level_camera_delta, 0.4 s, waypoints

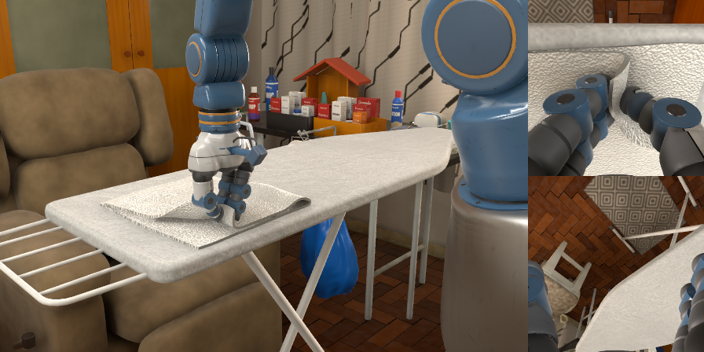R 399 87 934, 0 100 0, -100 0 0, 115, tips 0 -72 116, 15 70 117, -15 70 117. L -65 263 756, 0 100 0, -66 0 -75, 2, tips 0 13 116, 13 -11 121, -18 -12 120. Camera 1179, 0 28 96, 100 1 0

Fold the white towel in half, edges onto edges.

R500500500 L499501498500500500506t500509500i502491500m503490500
